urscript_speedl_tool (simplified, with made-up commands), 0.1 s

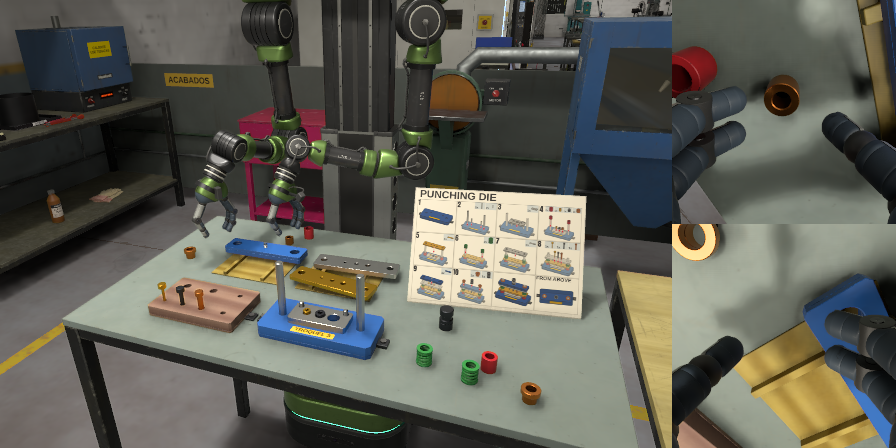R -350 568 1284, 0 100 0, 75 -1 67, 49, tips 0 -34 146, 12 32 147, -12 32 147. L -161 604 1367, 5 100 4, -71 6 -70, 45, tips 0 32 145, 12 -30 147, -12 -31 147. Base. Camera 1540, -1 40 92, 100 2 0

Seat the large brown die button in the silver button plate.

right: speedl(in_tool([0.000, 0.000, 0.000, 0.00, 0.00, 0.00]), a=5)
right: rq_move(156)
right: set_thumb([0.000, 0.000, 0.000])
right: set_index([0.000, 0.000, 0.000])
right: set_middle([0.000, 0.000, 0.000])
left: speedl(in_tool([0.004, -0.001, 0.054, 0.00, 0.00, 0.00]), a=5)
left: rq_move(175)
left: set_thumb([0.000, -0.034, 0.001])
left: set_index([0.000, 0.047, 0.000])
left: set_middle([0.000, 0.037, 0.000])
set_base([0.000, 0.000, 0.00])
